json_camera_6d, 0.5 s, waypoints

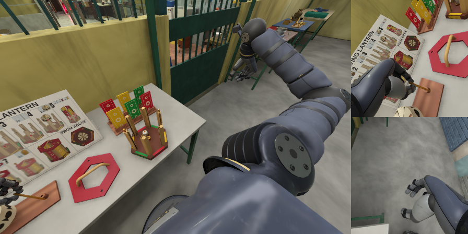R 303 -201 601, -29 56 77, 93 -4 38, 36, tips 15 21 124, 24 72 125, 6 72 125, -10 40 66, -21 39 60. L -531 257 388, -8 59 80, 2 80 -60, 0, tips 15 -38 124, 17 -56 125, 6 -43 71, -10 -40 63, -21 -40 57. Base. Camera 596, 0 -66 -75
{"right": {"position": [0.303, -0.201, 0.601], "rotation": [-0.240, -0.827, 0.509, 0.925, -0.036, 0.377], "gripper": 0.036, "thumb": [0.015, 0.021, 0.124], "index": [0.024, 0.072, 0.125], "middle": [0.006, 0.072, 0.125], "ring": [-0.010, 0.040, 0.066], "little": [-0.021, 0.039, 0.060]}, "left": {"position": [-0.531, 0.257, 0.388], "rotation": [0.996, 0.038, 0.077, 0.015, 0.803, -0.596], "gripper": 0.000, "thumb": [0.015, -0.038, 0.124], "index": [0.017, -0.056, 0.125], "middle": [0.006, -0.043, 0.071], "ring": [-0.010, -0.040, 0.063], "little": [-0.021, -0.040, 0.057]}, "base": [0.000, 0.000, 0.000]}

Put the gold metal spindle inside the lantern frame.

{"right": {"position": [0.304, -0.201, 0.601], "rotation": [-0.240, -0.826, 0.509, 0.925, -0.036, 0.378], "gripper": 0.037, "thumb": [0.015, 0.021, 0.124], "index": [0.024, 0.073, 0.125], "middle": [0.006, 0.072, 0.125], "ring": [-0.010, 0.040, 0.066], "little": [-0.021, 0.039, 0.060]}, "left": {"position": [-0.457, 0.074, 0.344], "rotation": [0.970, 0.217, -0.113, -0.241, 0.773, -0.587], "gripper": 0.000, "thumb": [0.016, -0.041, 0.123], "index": [0.017, -0.053, 0.124], "middle": [0.006, -0.043, 0.071], "ring": [-0.010, -0.040, 0.063], "little": [-0.021, -0.040, 0.056]}, "base": [0.000, 0.000, 0.000]}
